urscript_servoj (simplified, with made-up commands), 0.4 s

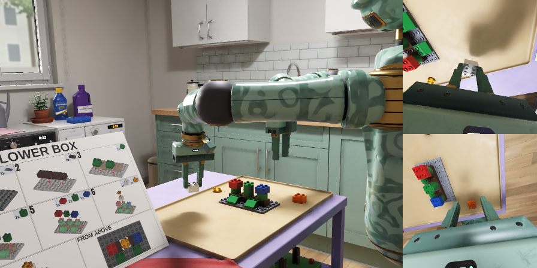R joints 103 36 -93 116 -122 105 56, 434 -119 143, 1 1 -100, -14 -99 -1, 48. L joints 100 25 -99 76 115 -89 39, 603 129 91, 10 -6 -99, 62 78 2, 31. Torso joints 271. Base. Camera -2 983 401, 55 -82 -16, -83 -55 -3
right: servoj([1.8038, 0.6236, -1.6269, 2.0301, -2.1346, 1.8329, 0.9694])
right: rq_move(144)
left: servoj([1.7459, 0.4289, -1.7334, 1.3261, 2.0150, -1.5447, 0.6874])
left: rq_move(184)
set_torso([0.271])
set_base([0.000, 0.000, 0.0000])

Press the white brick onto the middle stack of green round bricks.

right: servoj([1.8019, 0.7196, -1.6368, 2.1136, -2.1405, 1.8288, 0.9582])
left: servoj([1.7485, 0.3349, -1.6852, 1.5216, 2.0586, -1.6076, 0.3580])
left: rq_move(255)
set_base([0.000, 0.000, 0.0002])
